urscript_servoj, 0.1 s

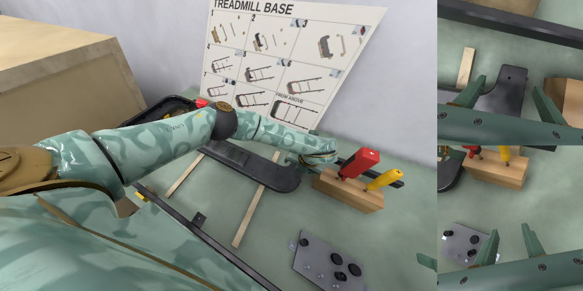R joints -11 65 19 132 -136 88 -25, 405 -354 153, 43 25 -87, 50 -86 1, 40. L joints 85 -5 -103 60 -143 78 53, 586 -64 48, 41 -1 -91, -3 -100 0, 82. Torso joints 302. Base. Head 32 50. Camera 145 41 553, 54 34 -77, 53 -85 0
servoj([-0.1897, 1.1404, 0.3236, 2.3018, -2.3716, 1.5276, -0.4283]) # right
rq_move(162) # right
servoj([1.4838, -0.0957, -1.7900, 1.0529, -2.4926, 1.3578, 0.9262]) # left
rq_move(65) # left
set_torso([0.302])
set_base([0.000, 0.000, 0.0000])
set_head([0.5596, 0.8726])

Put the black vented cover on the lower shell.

servoj([1.4440, -0.1242, -1.7882, 0.9634, -2.4897, 1.3083, 0.9010]) # left
set_base([0.000, 0.000, -0.0001])
set_head([0.5582, 0.8733])
